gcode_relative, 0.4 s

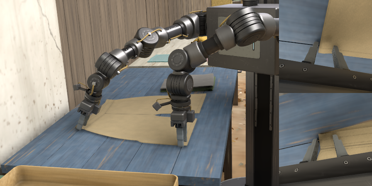R 750 -319 18, 25 -38 -89, -83 -56 0, 38. L 601 108 15, 0 0 -100, -87 -50 0, 37. Base. Camera 1539 1052 580, -60 -75 -27, -76 64 -7

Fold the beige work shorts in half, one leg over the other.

T1 G91 G1 X-1.3 Y-0.9 Z-0.8 A0.0 B0.0 C0.0 S31.1
T2 G91 G1 X-1.0 Y-1.0 Z-1.0 A0.0 B0.0 C0.0 S32.8
